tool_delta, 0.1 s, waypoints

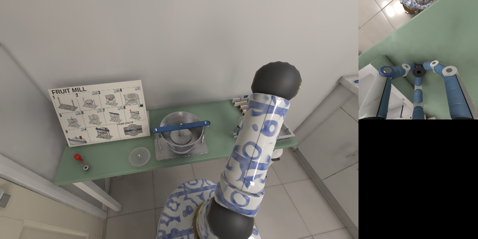R 333 710 482, -1 100 0, -64 0 77, 23, tips 0 -17 146, 17 10 146, -18 11 146. Base. Head -11 50. Camera 1549, 0 77 64, 100 0 0

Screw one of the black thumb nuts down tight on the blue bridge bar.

R516513440500500470486t500520489i475485484m526486484 B500499500
